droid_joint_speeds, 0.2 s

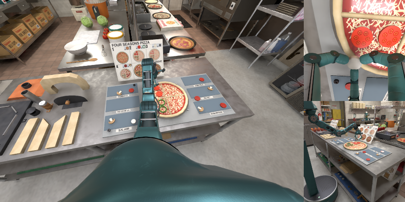R joints 9 49 69 -11 -80 -164, 666 -112 65, 0 1 -100, -90 44 0, 26, tips 0 -21 136, 18 11 136, -18 10 136. Torso joints 626. Base. Head -10 55. Camera 101 -13 650, 56 -10 -82, -18 -98 0

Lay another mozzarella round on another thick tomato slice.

[0.23, -0.12, 0.12, -0.04, 0.02, 0.02, 0.92, 0.000, 0.000, 0.000, 0.000, 0.000, 0.000, 0.000, 0.000, 0.000, 0.000, 0.000, 0.000, 0.00, 0.00, 0.00]
